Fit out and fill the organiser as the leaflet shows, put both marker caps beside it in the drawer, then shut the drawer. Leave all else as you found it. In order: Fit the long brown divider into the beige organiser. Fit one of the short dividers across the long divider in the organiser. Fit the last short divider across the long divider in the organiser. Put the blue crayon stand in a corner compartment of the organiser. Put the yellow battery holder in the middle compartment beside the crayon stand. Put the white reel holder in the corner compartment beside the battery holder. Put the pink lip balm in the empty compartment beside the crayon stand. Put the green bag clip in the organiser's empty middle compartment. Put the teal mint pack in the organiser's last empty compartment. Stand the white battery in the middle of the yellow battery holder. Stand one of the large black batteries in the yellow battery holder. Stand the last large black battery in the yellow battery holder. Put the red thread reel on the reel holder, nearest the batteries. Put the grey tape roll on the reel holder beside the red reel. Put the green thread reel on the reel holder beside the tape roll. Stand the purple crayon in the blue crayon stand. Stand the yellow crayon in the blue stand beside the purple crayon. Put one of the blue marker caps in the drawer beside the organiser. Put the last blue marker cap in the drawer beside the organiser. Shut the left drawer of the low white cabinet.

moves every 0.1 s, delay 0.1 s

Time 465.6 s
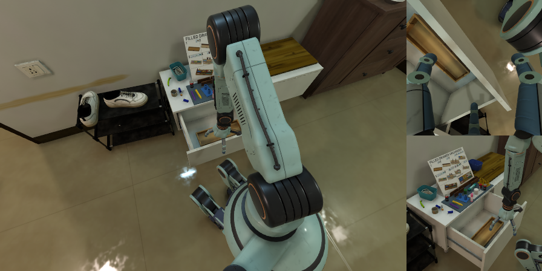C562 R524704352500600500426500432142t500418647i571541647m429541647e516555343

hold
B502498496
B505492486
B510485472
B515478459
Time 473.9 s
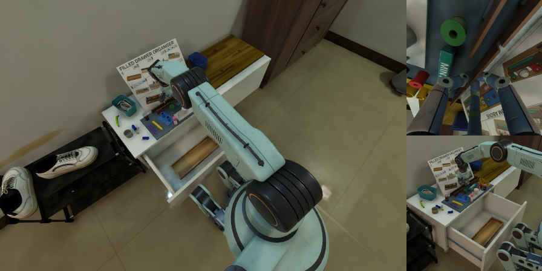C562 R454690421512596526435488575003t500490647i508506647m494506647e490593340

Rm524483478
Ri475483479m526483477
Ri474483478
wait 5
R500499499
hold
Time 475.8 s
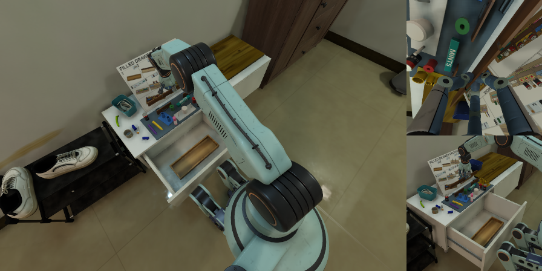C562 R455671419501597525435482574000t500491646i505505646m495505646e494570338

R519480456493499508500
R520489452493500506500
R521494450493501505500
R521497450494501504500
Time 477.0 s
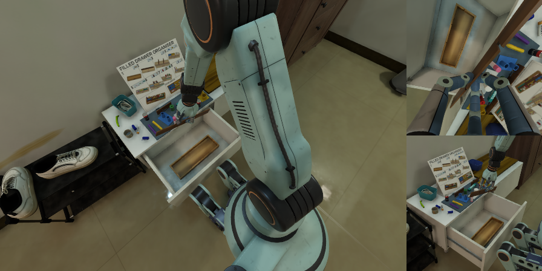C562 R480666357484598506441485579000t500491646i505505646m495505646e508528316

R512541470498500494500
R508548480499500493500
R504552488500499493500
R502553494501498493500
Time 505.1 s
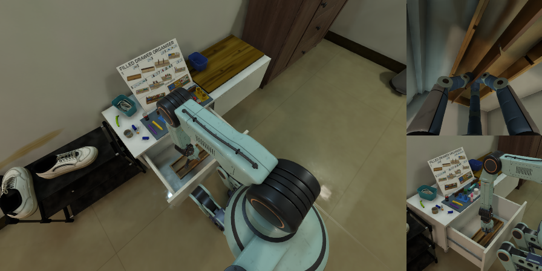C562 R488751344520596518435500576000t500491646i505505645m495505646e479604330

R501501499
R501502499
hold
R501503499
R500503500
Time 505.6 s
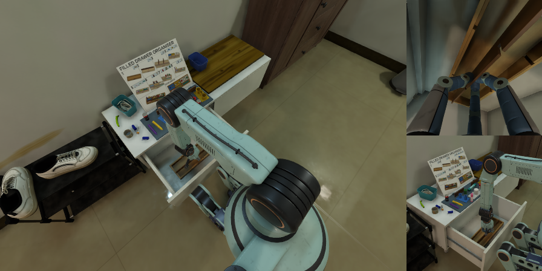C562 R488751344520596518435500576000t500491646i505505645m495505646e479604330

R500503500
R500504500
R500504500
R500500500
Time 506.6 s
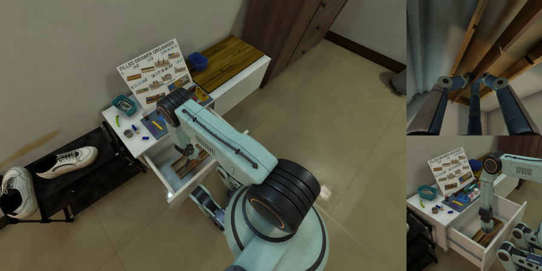C562 R488751345521596518435500576000t500491646i505504645m495505646e479604330

hold
hold
hold
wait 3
R499501500
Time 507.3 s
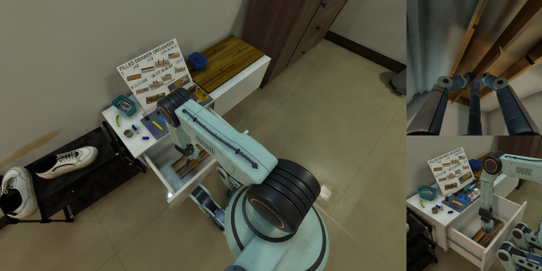C562 R488751345521596518435500576000t500491646i505505645m495505646e479604330

R499503499501500499500
R499504498502500498500
R498504499
R498504499501500499500
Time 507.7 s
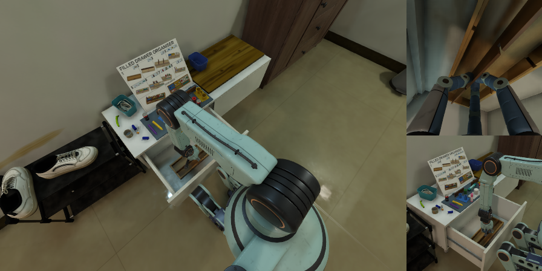C562 R488752344522596519435500576000t500491646i505505645m495505646e478605329

R498505499501500498500
R497505498501500498500
R497505498501500498500
R498503499501500499500
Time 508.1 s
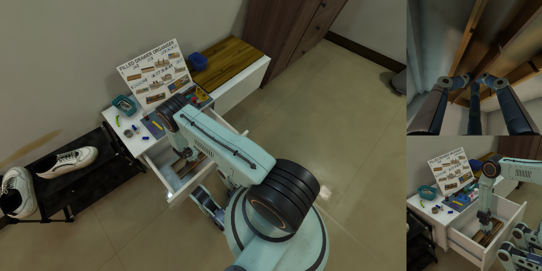C562 R487754344525595521435500576000t500491646i505505645m495505646e477608327

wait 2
Rt500517490i480487485m520487484
Rt500506497i493495496m508495496
Rt500499500i501500500m499500500
R500501500t500497500i503502500m498501500
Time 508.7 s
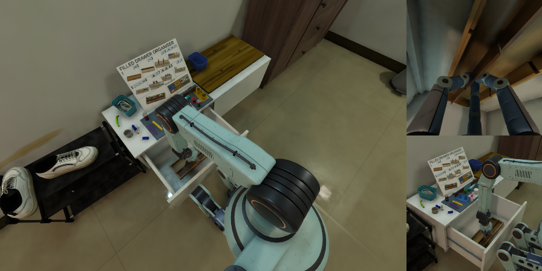C562 R486754344525594522435500576001t500490646i505505646m494505647e476609327

Rt500497499i503502499m497502499
hold
R500500500t500499500
Rt500501501i502501501m498501501
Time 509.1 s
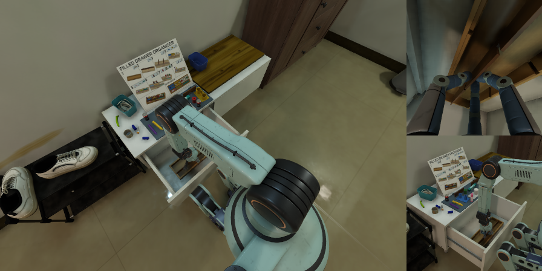C562 R487755344525594521435500576008t500486646i508507645m491507646e476609327

Rt500500501i503500501m498500500
R500497500t500496500i507502501m494502500
R500490500t500495500m494502500
R500479500499501502500
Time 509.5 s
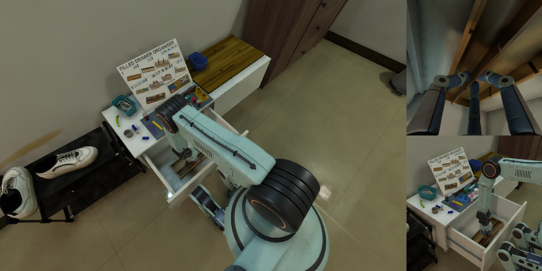C562 R487754344525594521435500576014t500484647i513508646m488508646e476608327

R500464500497502505500
R501454501494503507500
R501449501493505509500
R502447501492506511500
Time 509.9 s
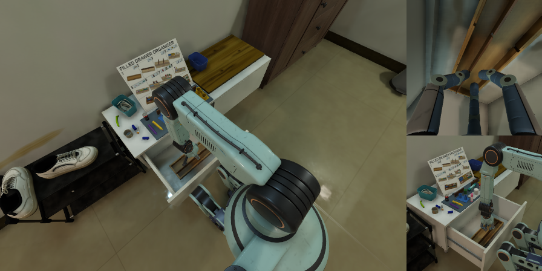C562 R486737344518597515438499578020t500482647i516509646m484509646e478593330

R502448500492506511500
R502448500493506510500
R502449500493505510500
R502448501493505511500
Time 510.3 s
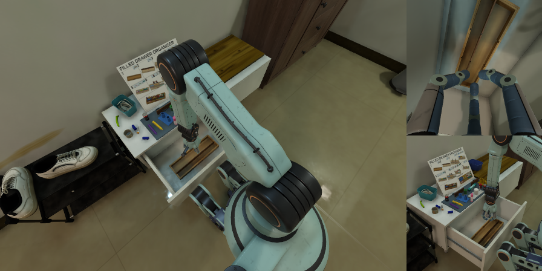C562 R486714344503600504445498584021t500482647i516509646m484509646e488568332

R501448502493505511500
R496451506493504510500
R491453514494503510500
R486459522494501509500
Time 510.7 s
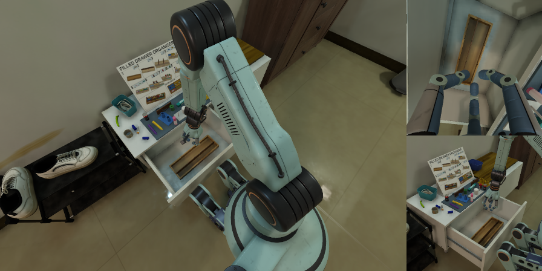C562 R484691346486599495451498587021t500482647i516509646m484509646e500547329

R479465530494498509500
R474474535495496507500
R471482540496495505500
R470489541497495503500
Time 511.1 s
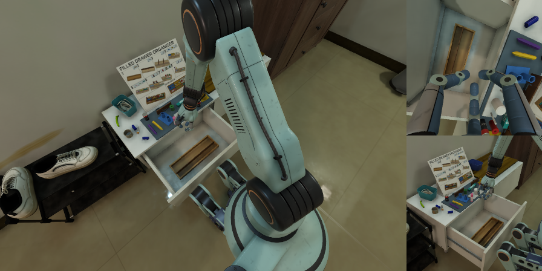C562 R475677360476596487448498585021t500482647i516509646m484509646e505541328

R469494542499494501500
R468498542500493500500
R467500541501494499500
R468501541503494498500
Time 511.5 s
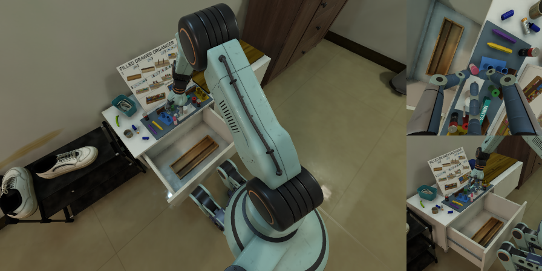C562 R461675378477596482440500580021t500482647i516509646m484509646e502551333

R467502542504494498500
R468504541505495497500
R469507539507496495500
R475511531506497495500
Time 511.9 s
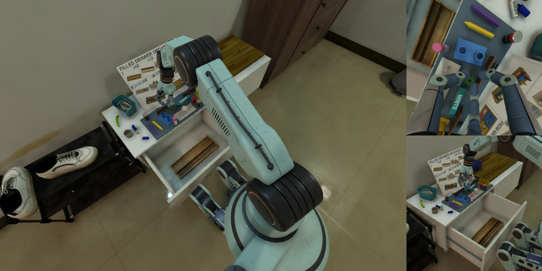C562 R448676396484598486434500575021t500482647i516509646m484509646e496569339

R486515516504499497500
R496515505502500499500
R499508500
hold
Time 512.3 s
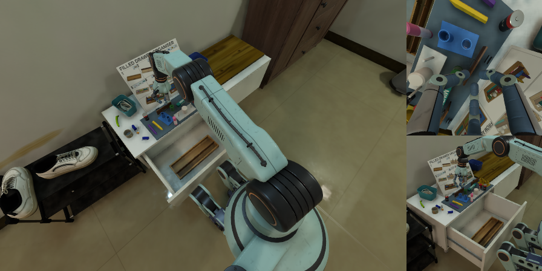C562 R443682402489599490432500573021t500482647i516509646m484509646e493586341

hold
hold
hold
R501504501
R502509502
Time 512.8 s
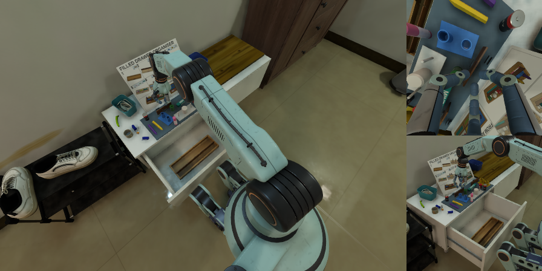C562 R443682402488599490432499573021t500482647i516509646m484509646e493586341

R503514502
R502516501
R501515501
R500510500
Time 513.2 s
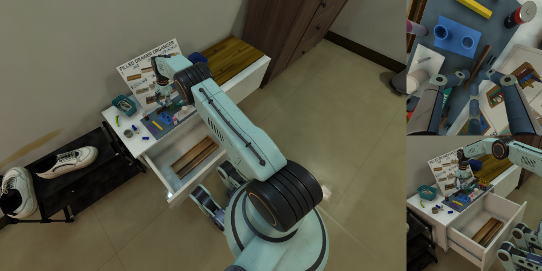C562 R444687403488599490432500573021t500482647i516509646m484509646e493590341

R500505500
hold
hold
R500500500t500505500i496498500m504498500
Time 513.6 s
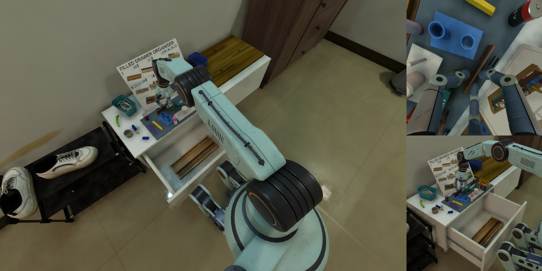C562 R444690403488599490432499573021t500482647i516509646m484509646e493593342

R500501500499500499500
Rt500505500i496498500m504498500
R500501500500500500500t500505500i496498500m504497500
Rt500505500i496498500m504497500
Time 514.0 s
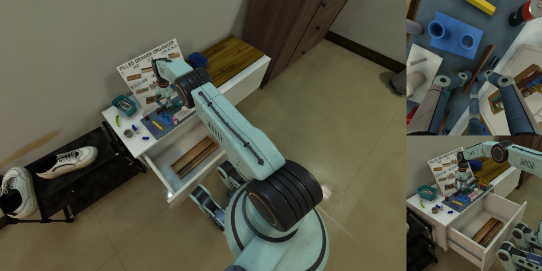C562 R444690403489599489432500573011t500487647i512507646m488507646e493595342

Ri496497500m504497500
Rt500500499i496497500m499500500
R500500500i495496500m499500500
Ri495496499
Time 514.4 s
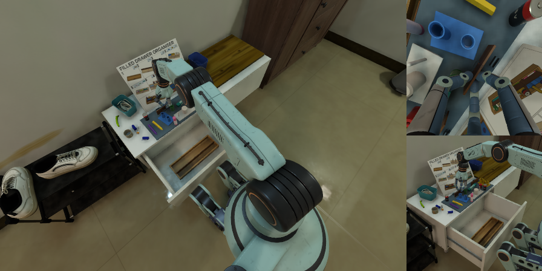C562 R444690403489599489432500573007t500488647i508506647m490506647e493594342

Rt500511496i490493493m511493494
Rt500520490i481488485m522487486
Rt500525484i476484477m527484478
hold
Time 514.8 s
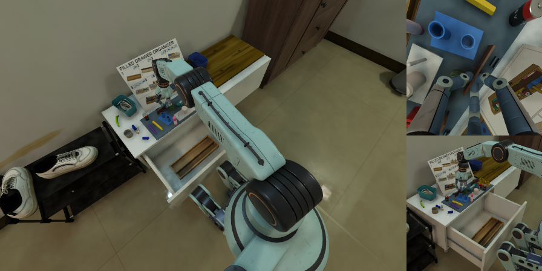C562 R444690403489599489432500573000t500490647i504504646m494505645e493594342

Rt500524485m525484479
R500498500t500523486i475484478
R500492500
R500482500500498500500
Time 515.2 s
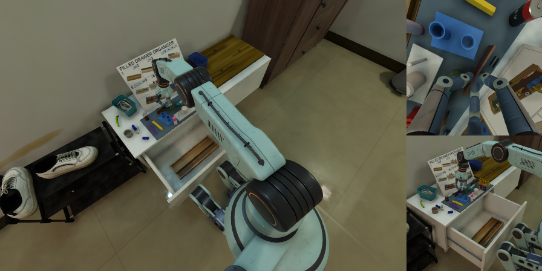C562 R444690403489599489432500573000t500491646i504505645m494505645e493594342

R500468499500493500500
R502458495501488499500
R507463479501484499500
R513475463501482499500
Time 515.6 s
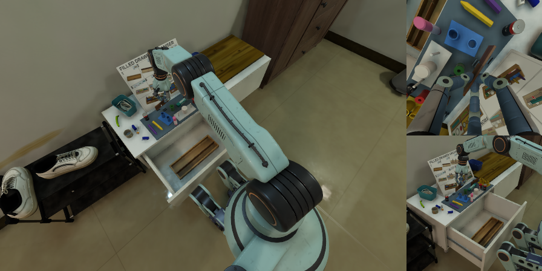C562 R444675401491599489423499564000t500491646i504505645m494505645e493582340

R517484453500481498500
R519490450500482498500
R519495450500484499500
R519498449499484499500
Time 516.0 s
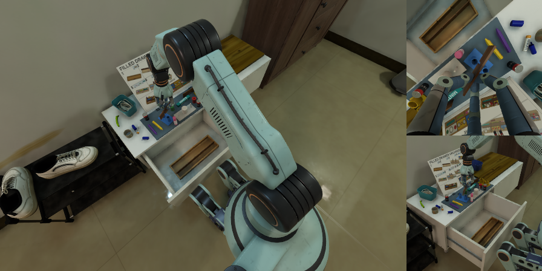C562 R452669381495599489409500541000t500491646i504505645m494505645e494557332

R519501449499484498500
R518504450499483498500
R518509451499482499500
R517515453499482499500
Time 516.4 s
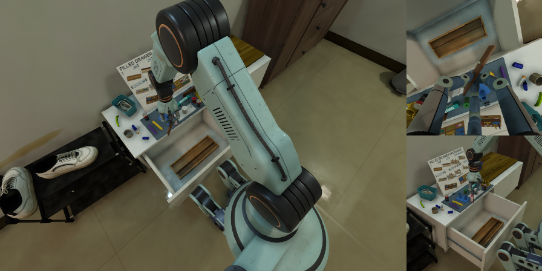C562 R460670358499599488401501517000t500491646i504505645m494505645e495543323

R516524457498480499500
R514532462498479499500
R510541472498480499500
R506546481498481499500
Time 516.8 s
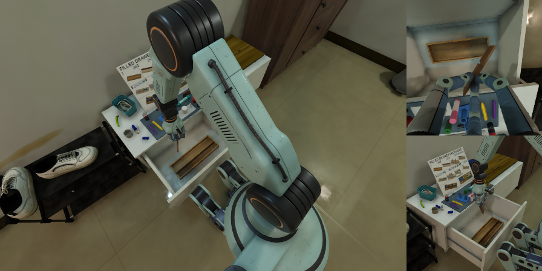C562 R467682340504599487401502486000t500491646i504505645m494505645e492542319

R503550491498483499500
R501552497498484500500
R501553499498485500500
R500554500499485500500
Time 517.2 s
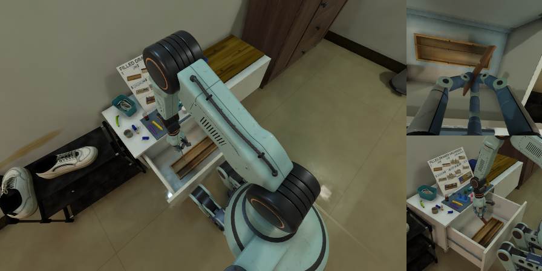C562 R468702337509598485407503463000t500491646i504505645m494505645e484559324

R499552500499485501500
R500553500498485501500
R500551500498486500500
R500548500499488500500
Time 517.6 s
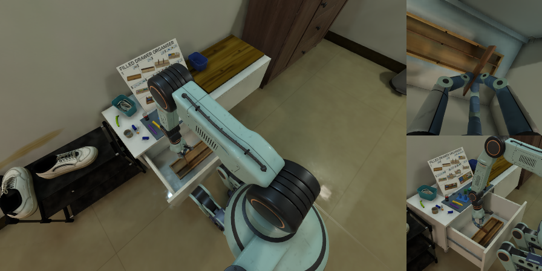C562 R468728337513598484420501440000t500491646i504505645m494505645e479581329

R500536500500492501500
R500523500500496501500
R500511500
hold
